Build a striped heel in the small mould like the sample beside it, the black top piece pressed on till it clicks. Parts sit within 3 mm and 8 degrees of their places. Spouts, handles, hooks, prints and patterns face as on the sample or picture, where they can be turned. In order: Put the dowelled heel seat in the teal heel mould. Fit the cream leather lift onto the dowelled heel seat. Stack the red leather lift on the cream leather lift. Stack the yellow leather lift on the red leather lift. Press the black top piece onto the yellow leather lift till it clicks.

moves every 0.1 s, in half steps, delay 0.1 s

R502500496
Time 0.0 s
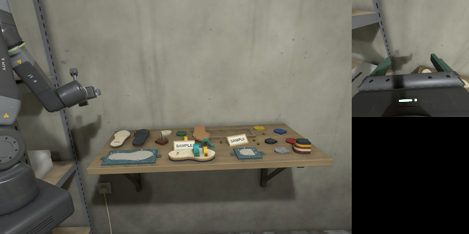C519 R395550486475524594595487528110e383454400

B502498500
B507492500
B513483500
B520474500
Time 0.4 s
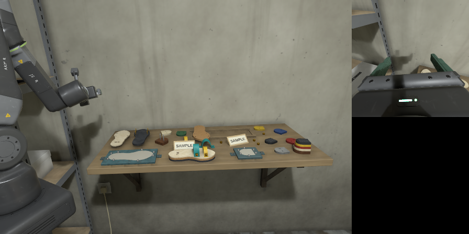C519 R398550487476525594595487528110e384454400

B527466499
B532460499
B535456500
B538452500
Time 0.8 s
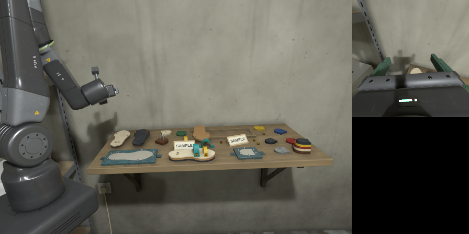C519 R418550490476525594595487528110e402454403

B540449499
B542448499
B541448499
B539450499
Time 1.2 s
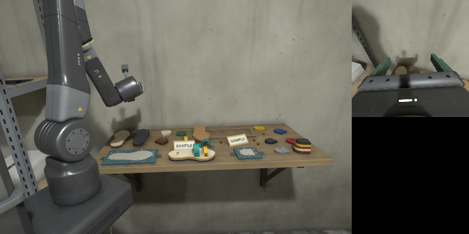C519 R447550493476524594595487528110e429454407

B537454500
B534458500
B529464500
B523471499
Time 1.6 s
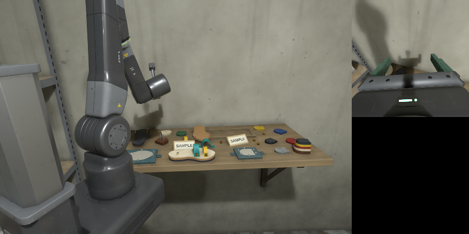C519 R471550498476525594595487528110e455454412

B517478499
B511486500
hold
hold
